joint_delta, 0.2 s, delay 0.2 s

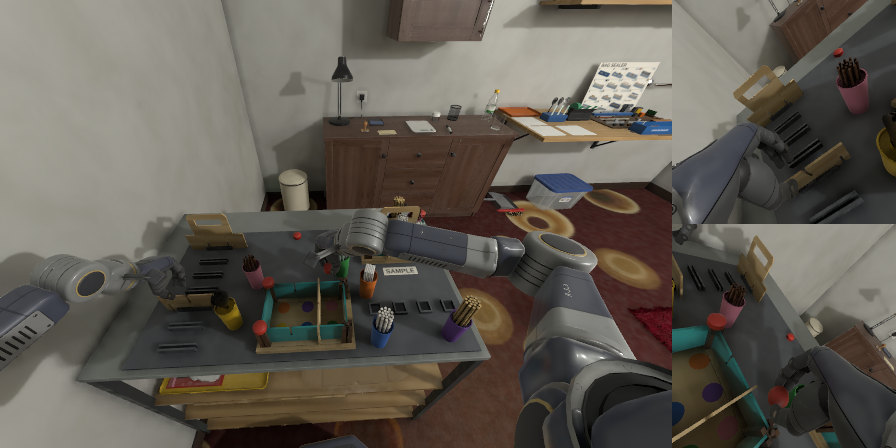R joints 36 77 -90 103 51 -66 47, 509 -58 142, 0 0 -100, 92 40 0, 23, tips 15 27 124, 23 64 125, 6 65 125, -10 42 56, -22 42 51. L joints 75 76 -94 95 67 -52 16, 521 337 114, 0 -1 -100, -99 15 0, 22, tips 15 -28 124, 24 -66 126, 6 -65 125, -10 -41 66, -21 -39 59. Torso joints 599. Base. Camera 116 -12 647, 73 -12 -67, -16 -99 0

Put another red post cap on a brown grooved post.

R585490475561498512481485t502513497i499492498m500493497r500500500l501499501 L493451459467429538532499t500501500i500500500m500500500r500500499l500500500
